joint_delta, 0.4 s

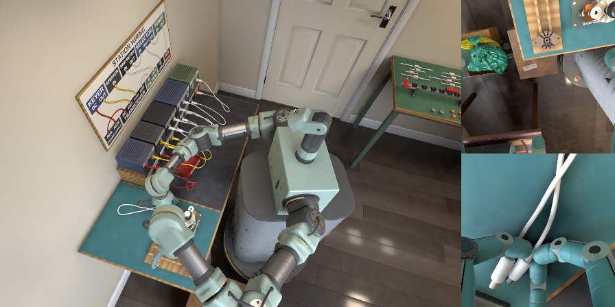R joints 73 5 -76 68 108 -116 -157, 560 9 -1, 0 0 -100, -24 -97 0, 4, tips 0 -16 132, 2 2 131, -10 6 131. L joints 120 49 -93 98 -118 136 -89, 458 283 310, 0 0 -100, 0 -100 0, 142, tips 0 82 147, 71 -41 147, -71 -41 147. Torso joints 264. Base. Camera 353 513 1190, -7 -56 -83, -100 5 5

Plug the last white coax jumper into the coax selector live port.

R511502498507516489511496t500509495i488493490m512493492 L500500500501500500501500 B500500500
